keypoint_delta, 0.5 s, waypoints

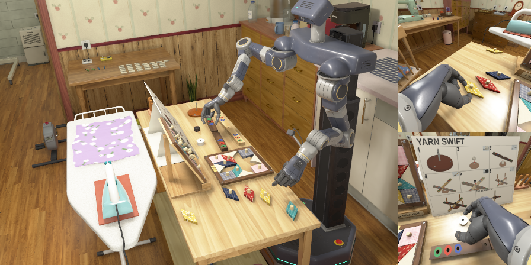R -5 888 1793, -13 82 -56, -97 0 22, 31, tips 15 15 124, 15 78 125, 6 43 74, -10 40 66, -22 39 59. L 249 937 1312, -58 78 23, 37 0 93, 13, tips 15 -27 124, 15 -67 126, 7 -44 74, -10 -40 66, -21 -39 59. Base. Camera 1010, -3 47 88, 100 7 0

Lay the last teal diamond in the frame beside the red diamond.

R500500500504500498495500500t500500500m500500499r500500499l500500499 L572514394491503477501503483t500500500i500500500m500500500r500500500l500500500
